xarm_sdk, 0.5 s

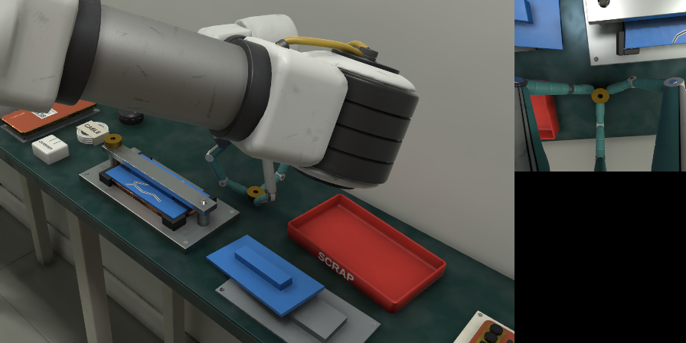R 559 -111 -10, 0 0 -100, 55 84 0, 24, tips 0 -18 167, 16 10 167, -16 9 167. Base. Camera -36 -615 623, 62 53 -58, 68 -73 6
arm.set_servo_cartesian([558.6, -111.0, -10.4, 179.9, -0.2, 146.8])
arm.set_gripper_position(118)
arm.move_thumb(0.0, -18.2, 167.2)
arm.move_index(15.9, 9.7, 166.8)
arm.move_middle(-16.4, 9.5, 166.6)
base.move(0.0, 0.0, 0.0)

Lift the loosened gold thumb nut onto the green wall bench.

arm.set_servo_cartesian([558.2, -111.1, -17.0, 179.9, -0.2, 146.5])
arm.set_gripper_position(153)
arm.move_thumb(0.0, -22.5, 167.4)
arm.move_index(19.1, 11.9, 167.5)
arm.move_middle(-20.0, 11.1, 167.0)
base.move(0.1, 0.1, 0.0)
